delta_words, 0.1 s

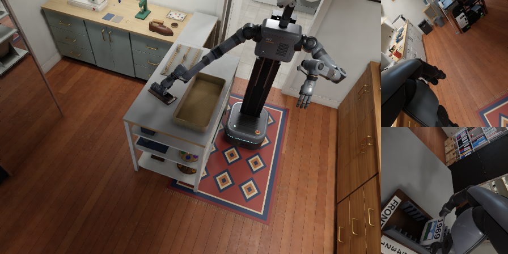R -118 1504 1505, -27 94 22, -76 -7 -65, 29, tips 17 14 123, 26 76 125, 6 44 70, -13 41 62. L 765 1203 1168, 0 100 0, 29 0 96, 96, tips 17 13 122, 29 -106 123, 6 -107 125, -18 -107 121. Base. Camera 1583, 4 79 61, 100 -6 0

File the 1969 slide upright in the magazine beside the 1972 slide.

R right 1 down 10 away 2 tipnear 1 tipleft 1 close 15t501503500i500497500m500500501r500500500 L right 0 tipaway 0 B500500500
